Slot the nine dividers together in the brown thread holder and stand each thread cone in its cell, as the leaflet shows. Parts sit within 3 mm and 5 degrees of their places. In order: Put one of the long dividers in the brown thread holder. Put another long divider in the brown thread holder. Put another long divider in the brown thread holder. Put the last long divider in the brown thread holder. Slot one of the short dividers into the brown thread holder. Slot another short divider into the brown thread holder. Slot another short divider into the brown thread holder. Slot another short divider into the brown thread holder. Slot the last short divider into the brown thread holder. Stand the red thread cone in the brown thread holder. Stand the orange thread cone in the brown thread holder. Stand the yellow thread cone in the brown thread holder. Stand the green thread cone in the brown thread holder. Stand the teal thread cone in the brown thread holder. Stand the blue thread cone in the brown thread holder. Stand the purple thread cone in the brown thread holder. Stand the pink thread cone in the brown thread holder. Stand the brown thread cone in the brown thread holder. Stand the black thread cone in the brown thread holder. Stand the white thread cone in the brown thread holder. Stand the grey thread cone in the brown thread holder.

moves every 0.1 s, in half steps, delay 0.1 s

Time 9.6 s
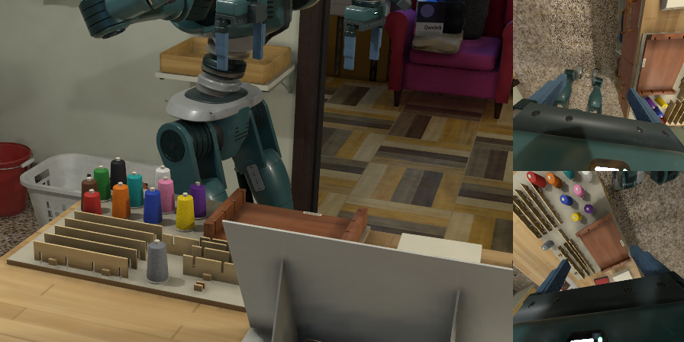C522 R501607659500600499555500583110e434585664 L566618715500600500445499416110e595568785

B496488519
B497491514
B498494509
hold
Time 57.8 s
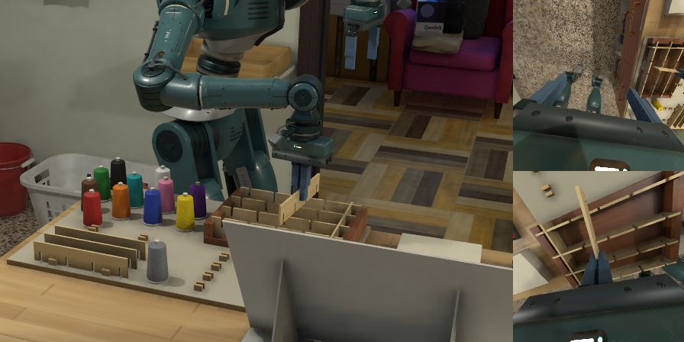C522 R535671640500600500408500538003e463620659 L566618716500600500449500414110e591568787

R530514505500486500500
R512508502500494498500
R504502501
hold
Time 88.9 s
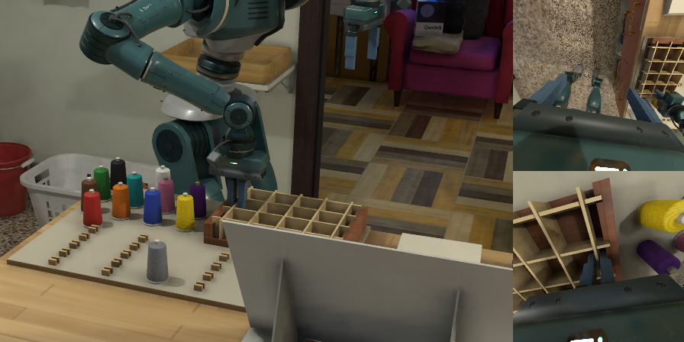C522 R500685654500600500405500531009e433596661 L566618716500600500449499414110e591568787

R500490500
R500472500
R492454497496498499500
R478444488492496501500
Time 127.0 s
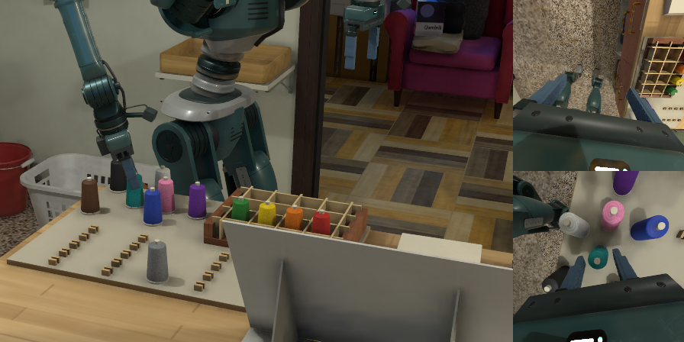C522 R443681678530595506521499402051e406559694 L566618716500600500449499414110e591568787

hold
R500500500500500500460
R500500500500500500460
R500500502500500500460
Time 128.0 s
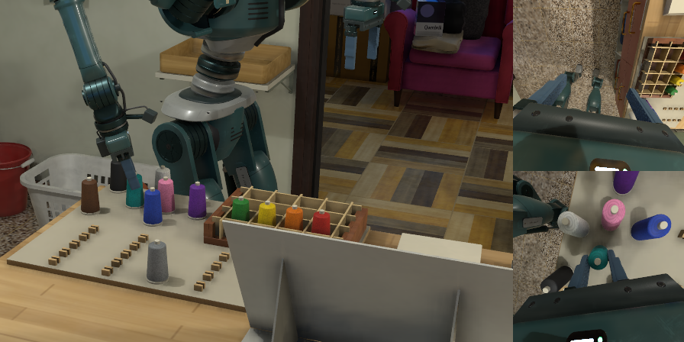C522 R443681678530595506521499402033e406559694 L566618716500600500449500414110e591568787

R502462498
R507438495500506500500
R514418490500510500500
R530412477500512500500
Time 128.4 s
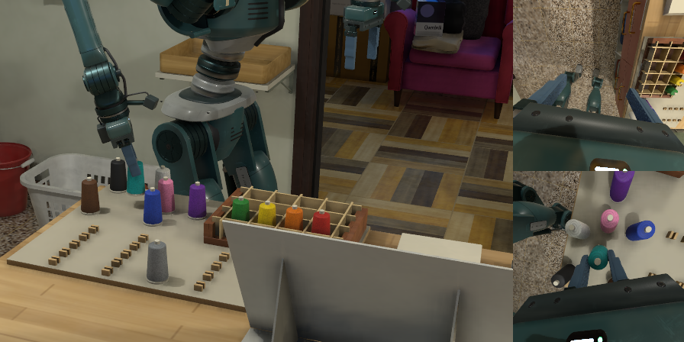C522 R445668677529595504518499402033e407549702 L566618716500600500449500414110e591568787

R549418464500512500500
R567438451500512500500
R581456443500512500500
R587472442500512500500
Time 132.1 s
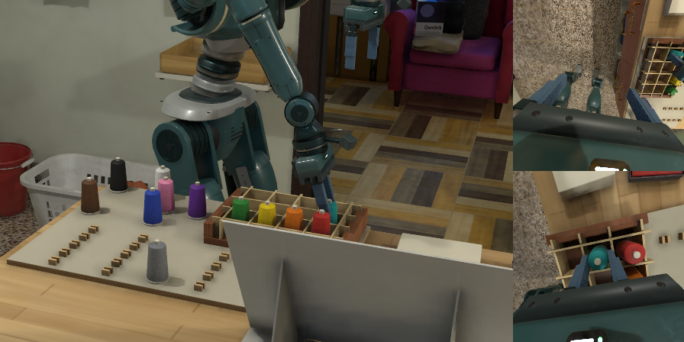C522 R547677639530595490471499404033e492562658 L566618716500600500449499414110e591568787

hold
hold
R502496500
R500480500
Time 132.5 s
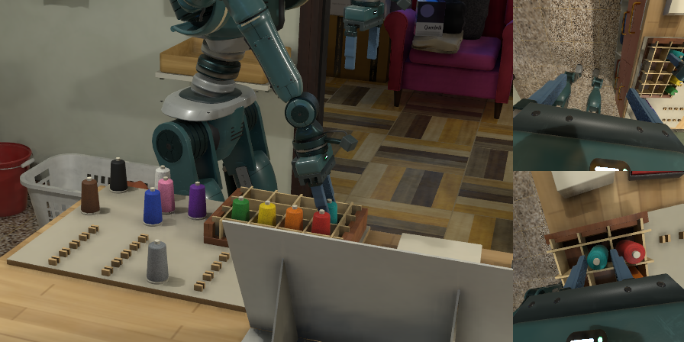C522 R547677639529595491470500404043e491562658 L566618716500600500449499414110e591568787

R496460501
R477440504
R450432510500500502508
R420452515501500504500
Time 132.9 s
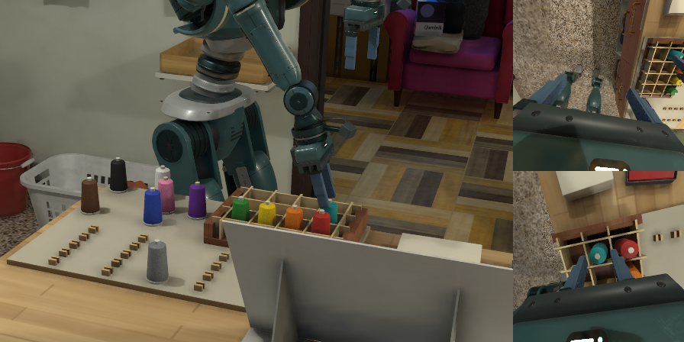C522 R544667640529595490470499404043e483552660 L566618716500600500449499414110e591568787

R401482520
R391498522503500505500
R389500522503500507500
R389502522501500506500
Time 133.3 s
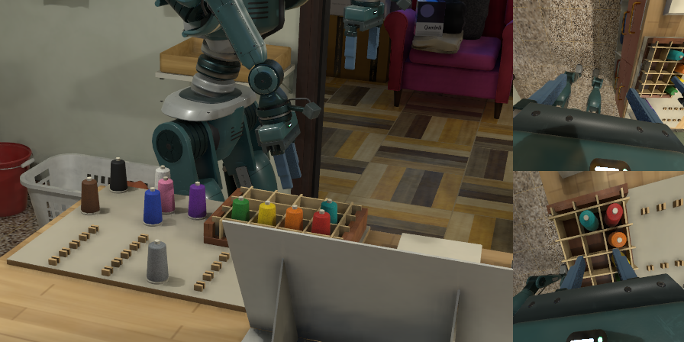C522 R522662644526596492470500404051e468545663 L566618716499600500449499414110e591568787

R389502522501500506500
R389502520
R389502520501500504500
R387504521501502506500
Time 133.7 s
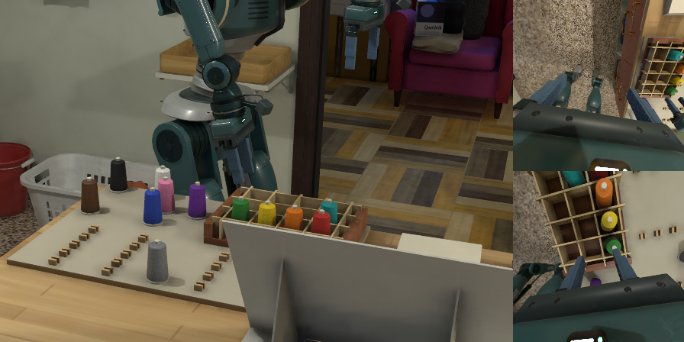C522 R498662648523597492470499405051e454541668 L566618716499600500449499414110e591568787

R389506522501500506500
R389508520503500507500
R391512520503500507500
R397520519
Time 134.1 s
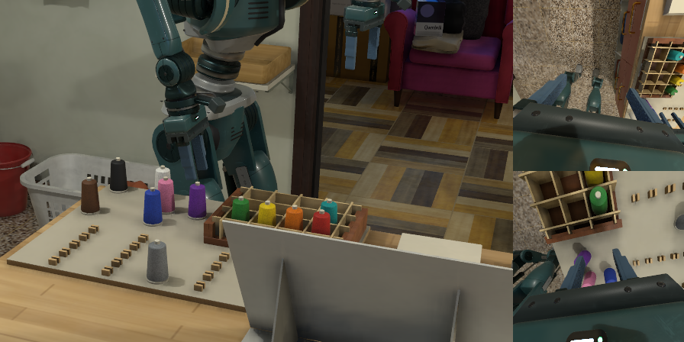C522 R473664653520598493470499405051e437541675 L566618716499600500449499414110e591568787

R410524517501500506500
R437526512
R465526504
R486518500
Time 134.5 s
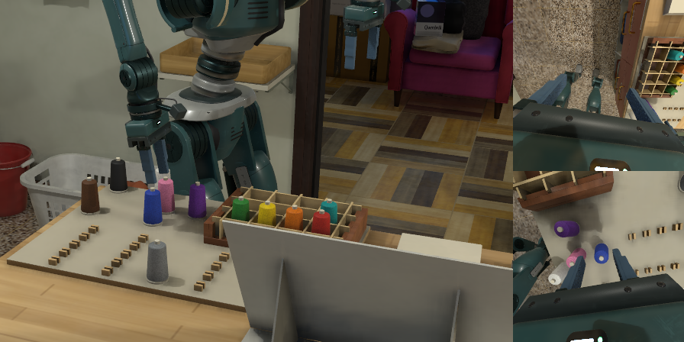C522 R457669657517598494470499405051e429545677 L566618716500600500449499414110e591568787

R494506501
hold
hold
R500522498
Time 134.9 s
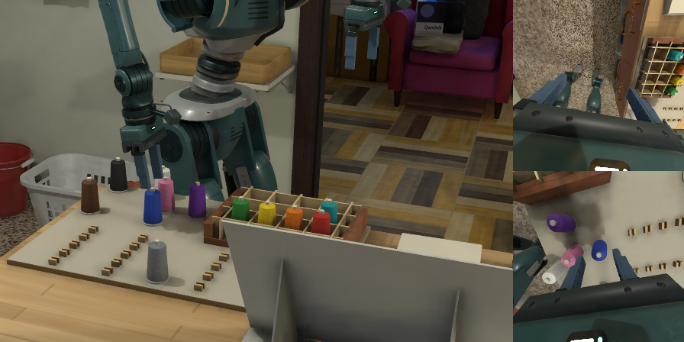C522 R456670657516598494470499405051e430545676 L566618716500600500449499414110e591568787

R500544498
R502550498
R502540500
R500522500
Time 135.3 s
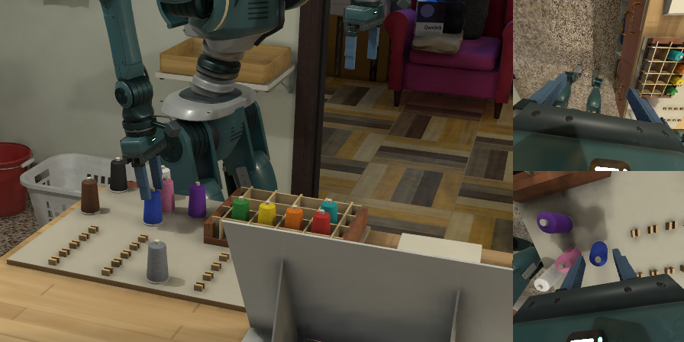C522 R456679656516598494470499405051e439552666 L566618716500600500449500414110e591568787

hold
R500500500500500500500
R500500500500500500460
R500500500500500500460
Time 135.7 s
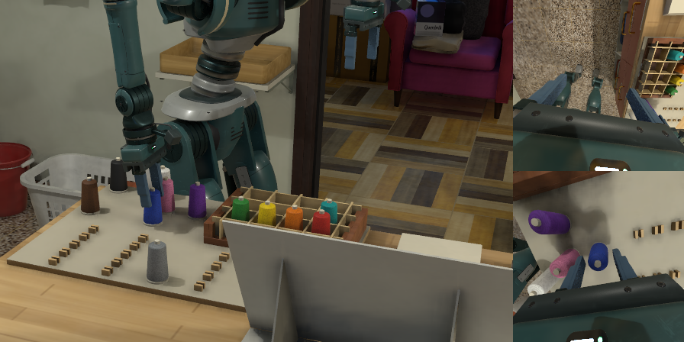C522 R456681657516598494470499405050e440552666 L566618716500600500449500414110e591568787

R500500500500500500460
R500500500500500500464
hold
hold
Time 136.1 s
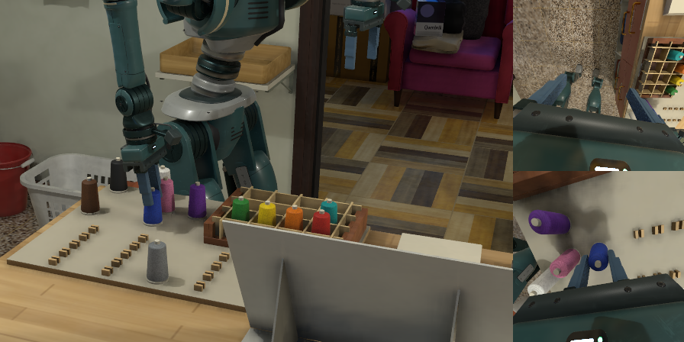C522 R456681657517598494470499405033e440552666 L566618716500600500449499414110e591568787

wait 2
R500484500
R502464498
R511442498
R525426498
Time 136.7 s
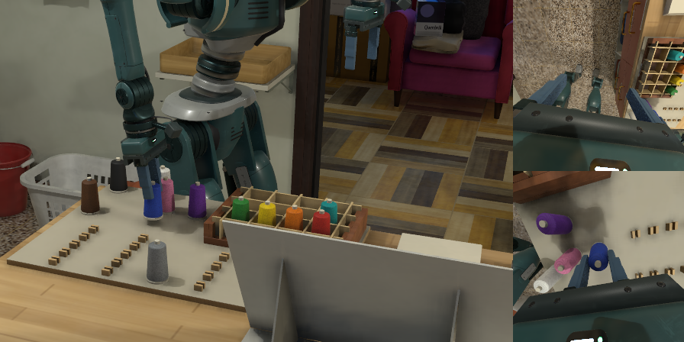C522 R457674656516598494470499405033e433547673 L566618716500600500449500414110e591568787

R552424495
R575434488
R590450485e528478501
R598464482
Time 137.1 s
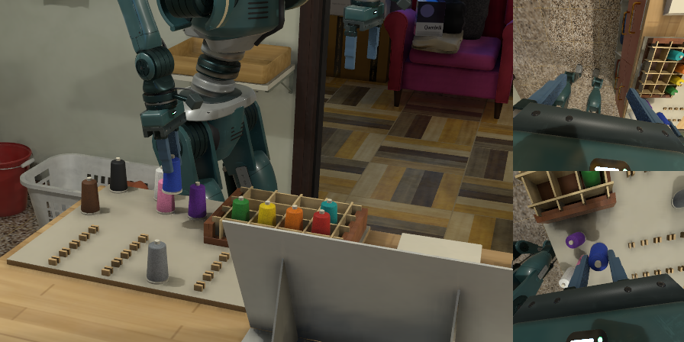C522 R472659654516599494470499405033e435538678 L566618716500600500449500414110e591568787

R602476483
R604482483
R605488481
R607490482
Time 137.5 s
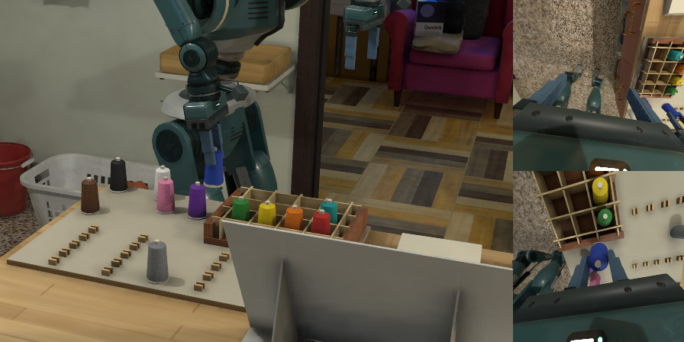C522 R494655650516599494470499405033e446540671 L566618716500600500449500414110e591568787

R607494482e559522465
R607498482e567524467
R605504481e572526468
R602512483
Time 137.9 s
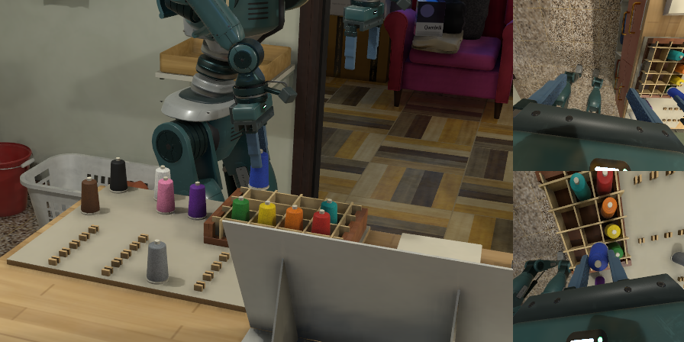C522 R517655646516599494470499405033e460545664 L566618716500600500449500414110e591568787

R592528485
R575540488
R546540492
R519532495
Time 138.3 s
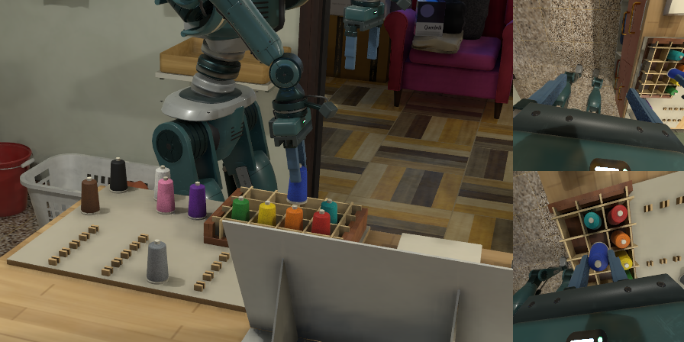C522 R533662644516599494470500405033e476552659 L566618716500600500449500414110e591568787

R504518499
hold
hold
hold
R500512500
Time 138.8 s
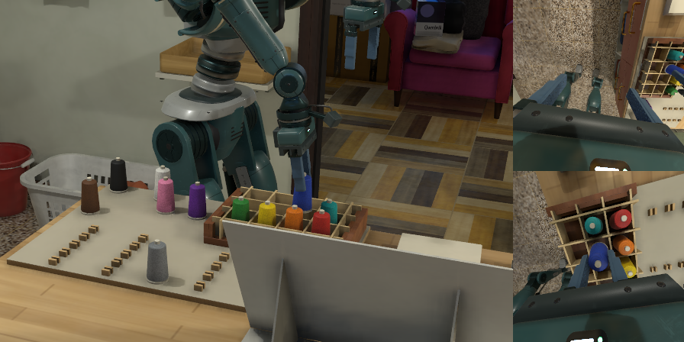C522 R534665644517598494470499405033e477553659 L566618716500600500449499414110e591568787

R500526500
R500540500
R500546500
R500538500
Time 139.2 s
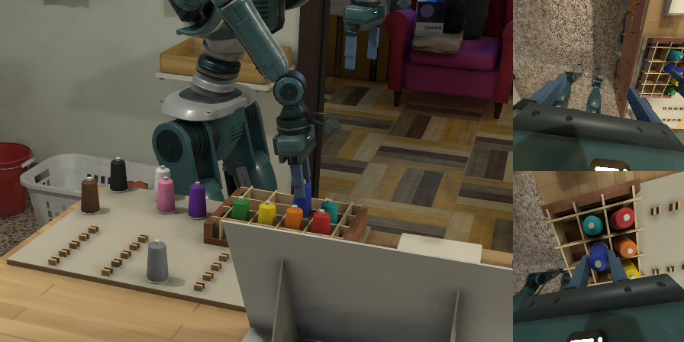C522 R534671644517598494470500405033e482558658 L566618716500600500449500414110e591568787

R500526498
R500516500
R500510500
hold
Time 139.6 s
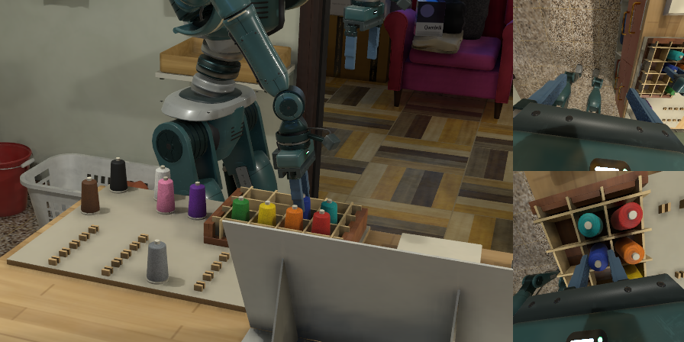C522 R534677644517598494470500405033e484560657 L566618716500600500449500414110e591568787

hold
hold
R500500500500500500510
hold
hold
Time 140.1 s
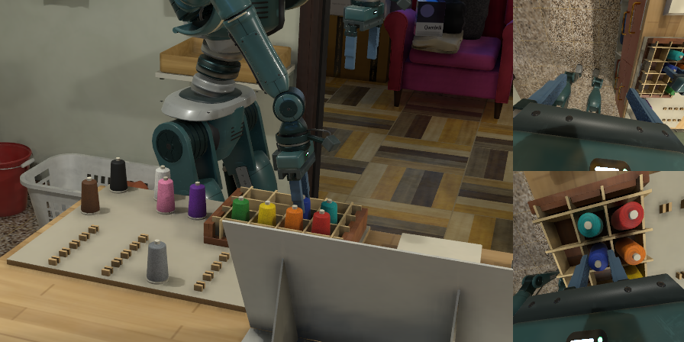C522 R534677644517598494470500405038e484560657 L566618716500600500449499414110e591568787

hold
R500488500
R500468500
R485448508502500502500
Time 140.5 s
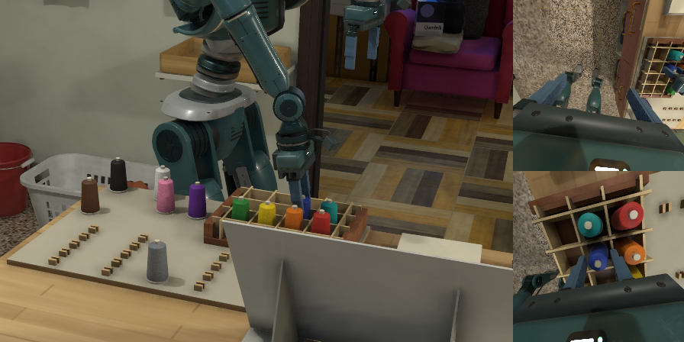C522 R534676644517598494470499405043e484560657 L566618716500600500449500414110e591568787

R457436517501500504500
R430444529503500507508
R408470539503500509500
R397492543502500511500
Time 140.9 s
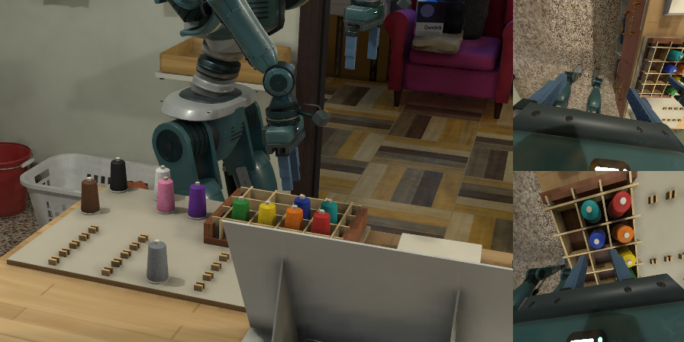C522 R523663648514599495470500405049e470548661 L566618716500600500449499414110e591568787

R393502543502500511500
R393504543505500509500e460472522
R393508545505500509500e458480519
R395516545502500511500e459490513
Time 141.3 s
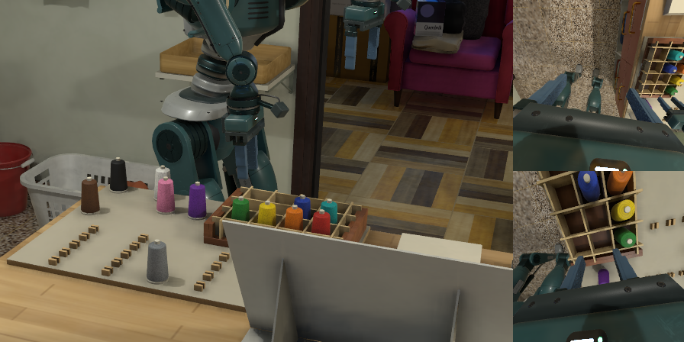C522 R500663657507600497470500405051e461541666 L566618716499600500449499414110e591568787

R399524544502500511500e465502504
R419530535503500509500e472512495
R450532520
R478526510501500504500
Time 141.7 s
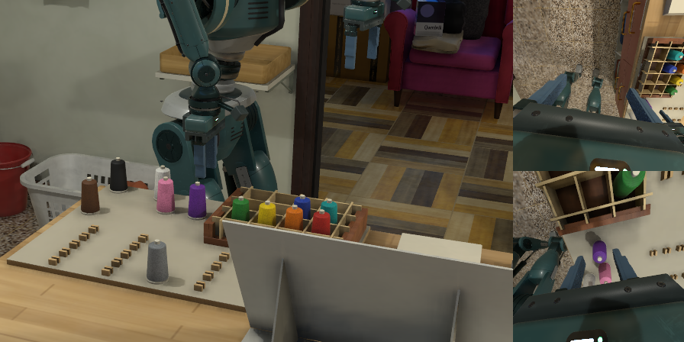C522 R480669666501600499470499405051e454544666 L566618716500600500449499414110e591568787

R491512503
hold
hold
hold
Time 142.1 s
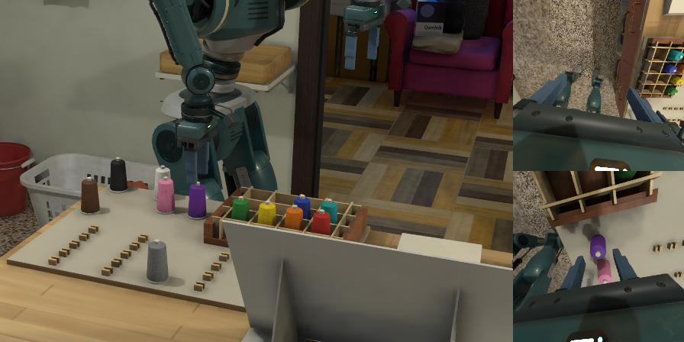C522 R479671666500600499470499405051e453545665 L566618716500600500449499414110e591568787

R500510500
R502524500
R500538500
R500544500
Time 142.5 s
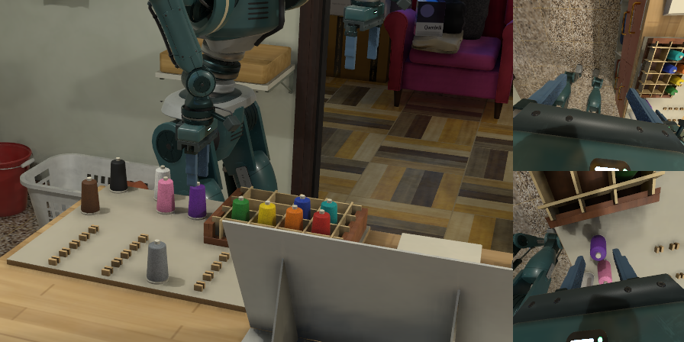C522 R479674666500600499470499405051e450552662 L566618716500600500449499414110e591568787

R500536500
R500524500
R500512500
hold
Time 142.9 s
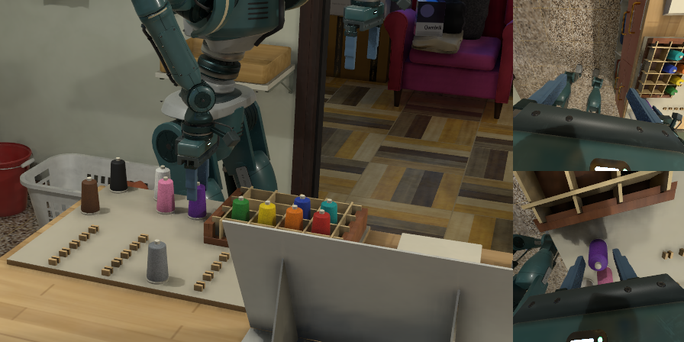C522 R479682666500600499470499405051e447559660 L566618716500600500449499414110e591568787

hold
R500500500500500500460
R500500500500500500460
R500500500500500500460
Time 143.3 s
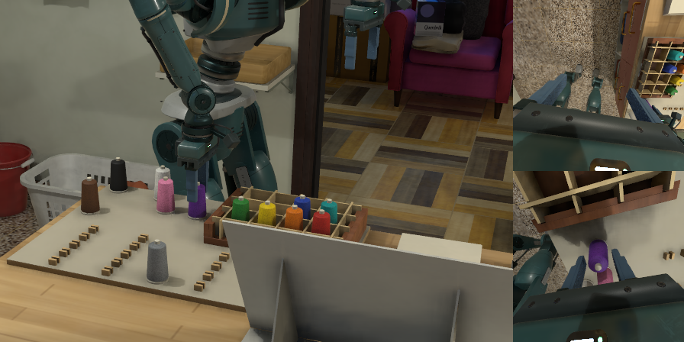C522 R479682666500600499470499405039e447559660 L566618716500600500449499414110e591568787

R500500500500500500461
hold
hold
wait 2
R500484500e515478505
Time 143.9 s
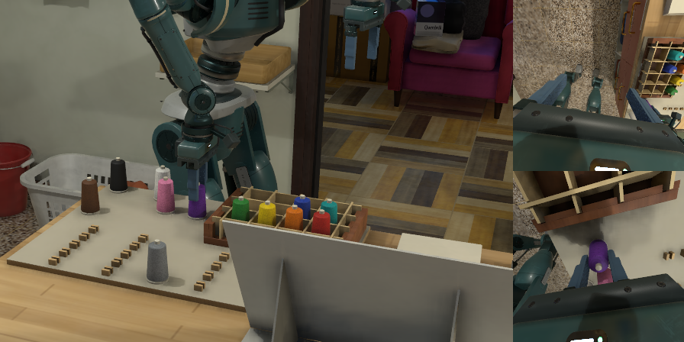C522 R479682666500600499470499405034e447559660 L566618716500600500449500414110e591568787

R502466498e526454513
R511444496e543430523
R522428490
R546428479
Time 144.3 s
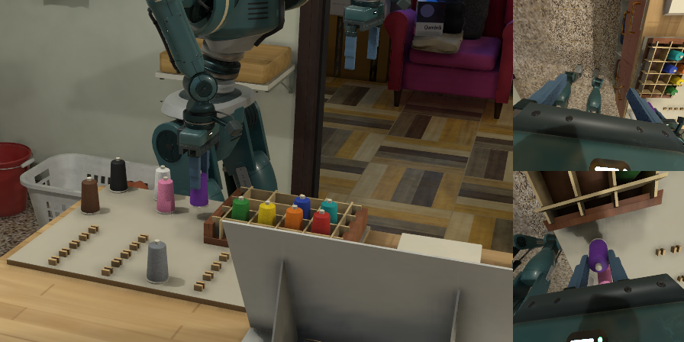C522 R481670665500600499470499405034e455545665 L566618716500600500449500414110e591568787

R570440469
R586460462
R590474459
R592488459
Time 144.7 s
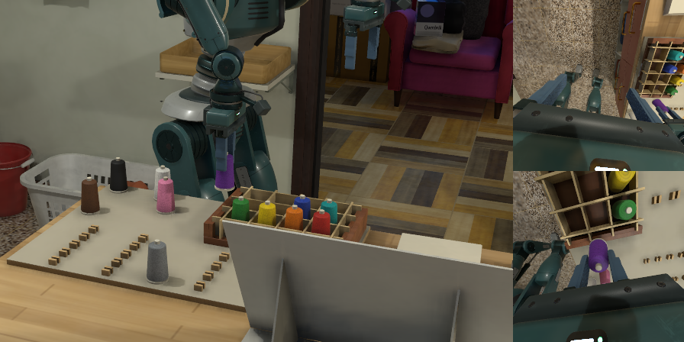C522 R499660657499600499470499405034e459542666 L566618716500600500449500414110e591568787

R594496459e543532473
R588508460e555532475
R575518466
R548524478
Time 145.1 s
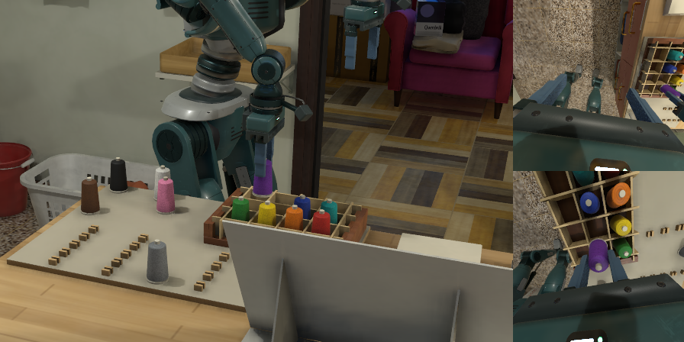C522 R517662649499600500470500405033e470550660 L566618716500600500449500414110e591568787

R522524490
R507514497
hold
hold
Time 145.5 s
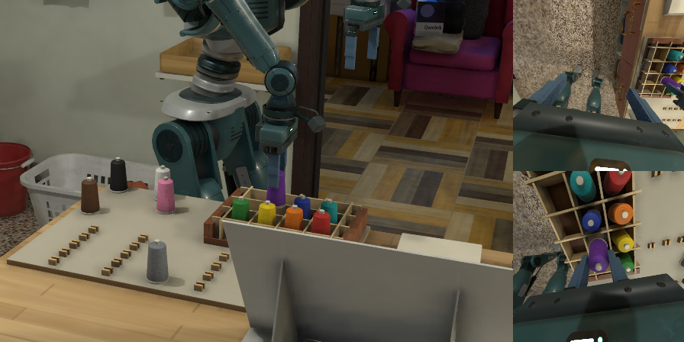C522 R520665648500600499470499405034e473553659 L566618716500600500449500414110e591568787

hold
R498514500
R500528500
R500540500
R500546500
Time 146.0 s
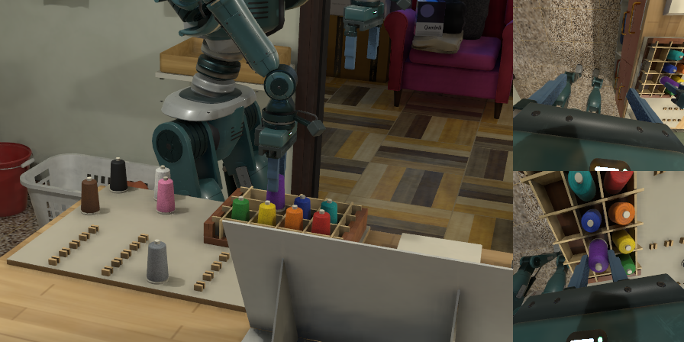C522 R520669648500600499470499405034e476555658 L566618716500600500449500414110e591568787

R500540500
R500526500
R500514500
R500508500
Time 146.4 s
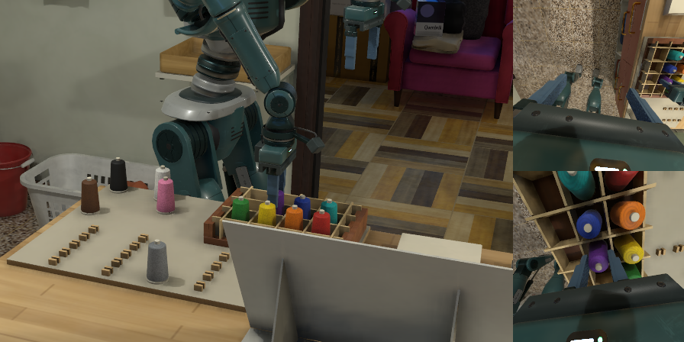C522 R520677648500600500470500405034e480559657 L566618716500600500449500414110e591568787

hold
hold
hold
R500500500500500500510
hold
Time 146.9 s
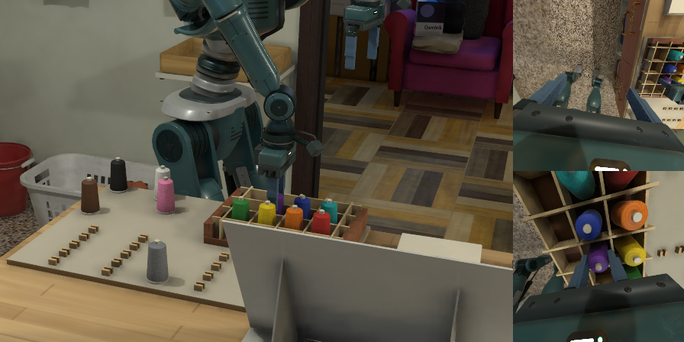C522 R520678648500600499470499405034e480560657 L566618716500600500449500414110e591568787

hold
hold
R500490500
R500472500
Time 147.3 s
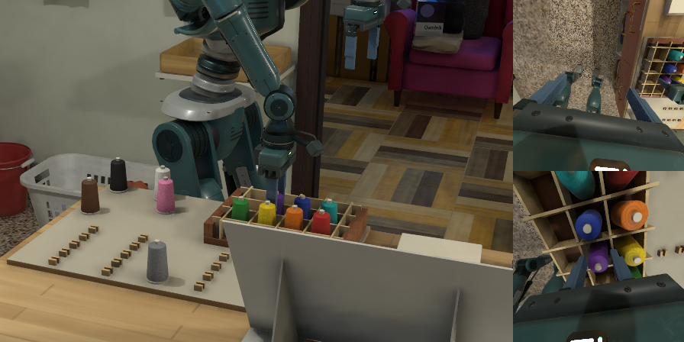C522 R520677648500600499470499405044e479559657 L566618716500600500449500414110e591568787

R489452504502504500500
R474432512504510503500
R450438522503518505507
R421466533505522505500
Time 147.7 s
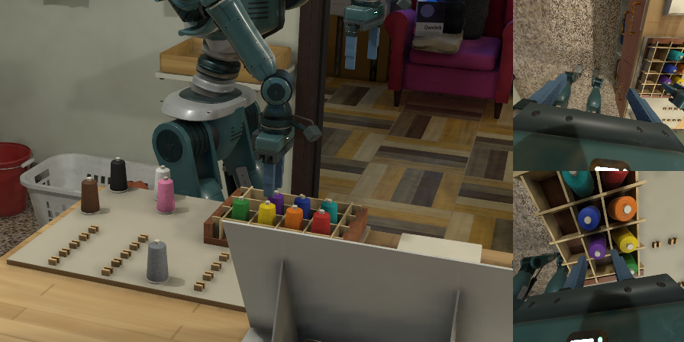C522 R517666649499600501465500406044e469551660 L566618716500600500449499414110e591568787

R402490540505524507500
R398498541505524507500
R398500541505522507500e465466527
R398502541505522509500
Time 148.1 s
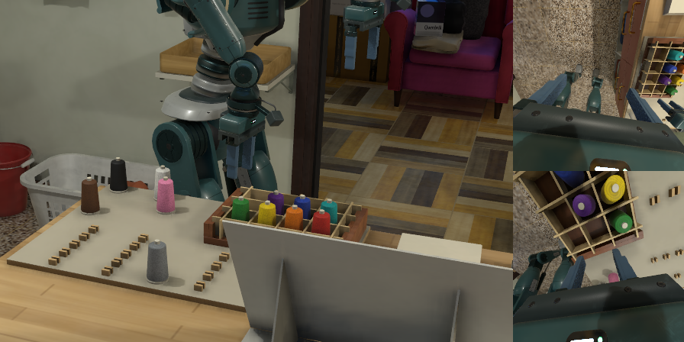C522 R496663658496600505449502414051e458543665 L566618716500600500449499414110e591568787

R400504542505524509500
R400506542505524509500
R402514540505522509500
R413522536503520509500
